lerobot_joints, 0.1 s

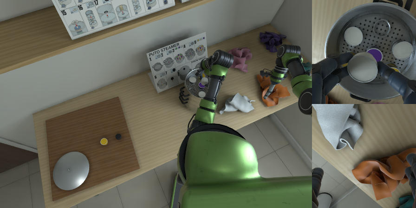R joints -4 58 21 3 -115 4, 696 -173 180, 7 1 -100, 100 0 7, 126, tips 0 -75 146, 12 74 147, -12 74 147. L joints -7 24 94 -27 -96 -136, 617 192 246, -9 -7 -99, 69 71 -11, 33, tips 0 25 145, 12 -25 146, -12 -24 146. Torso joints 733. Base. Camera 13 306 1131, 41 13 -90, 21 -98 -5
{"right_j1.pos": -4.0, "right_j2.pos": 58.2, "right_j3.pos": 21.3, "right_j4.pos": 2.9, "right_j5.pos": -115.3, "right_j6.pos": 4.3, "right_grip.pos": 100, "right_thumb_x.pos": 0.0, "right_thumb_y.pos": -74.9, "right_thumb_z.pos": 145.6, "right_index_x.pos": 11.5, "right_index_y.pos": 73.6, "right_index_z.pos": 146.7, "right_middle_x.pos": -11.5, "right_middle_y.pos": 73.6, "right_middle_z.pos": 146.7, "left_j1.pos": -7.2, "left_j2.pos": 24.2, "left_j3.pos": 94.1, "left_j4.pos": -26.8, "left_j5.pos": -96.2, "left_j6.pos": -135.5, "left_grip.pos": 26, "left_thumb_x.pos": 0.0, "left_thumb_y.pos": 25.2, "left_thumb_z.pos": 144.7, "left_index_x.pos": 11.5, "left_index_y.pos": -25.2, "left_index_z.pos": 146.1, "left_middle_x.pos": -11.5, "left_middle_y.pos": -23.7, "left_middle_z.pos": 146.2, "t1.pos": 733.0, "forward.pos": 0.0, "left.pos": 0.0, "turn_left.pos": 0.0}

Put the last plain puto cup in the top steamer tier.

{"right_j1.pos": -4.0, "right_j2.pos": 58.1, "right_j3.pos": 21.7, "right_j4.pos": 2.9, "right_j5.pos": -115.4, "right_j6.pos": 4.3, "right_grip.pos": 100, "right_thumb_x.pos": 0.0, "right_thumb_y.pos": -74.8, "right_thumb_z.pos": 145.6, "right_index_x.pos": 11.5, "right_index_y.pos": 73.6, "right_index_z.pos": 146.8, "right_middle_x.pos": -11.5, "right_middle_y.pos": 73.6, "right_middle_z.pos": 146.8, "left_j1.pos": -10.6, "left_j2.pos": 31.4, "left_j3.pos": 81.7, "left_j4.pos": -26.6, "left_j5.pos": -91.4, "left_j6.pos": -132.6, "left_grip.pos": 14, "left_thumb_x.pos": 0.0, "left_thumb_y.pos": 16.9, "left_thumb_z.pos": 142.7, "left_index_x.pos": 11.5, "left_index_y.pos": -18.2, "left_index_z.pos": 144.2, "left_middle_x.pos": -11.5, "left_middle_y.pos": -16.7, "left_middle_z.pos": 144.2, "t1.pos": 733.0, "forward.pos": 0.1, "left.pos": -0.1, "turn_left.pos": 0.0}
